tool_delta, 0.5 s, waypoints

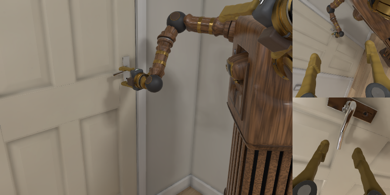R -101 382 1228, -64 9 77, 12 99 -1, 55. L 188 73 497, -9 32 94, 84 54 -10, 100. Camera 1403, 0 37 93, 100 0 0

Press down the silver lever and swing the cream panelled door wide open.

R501497549500500500487 L500500500
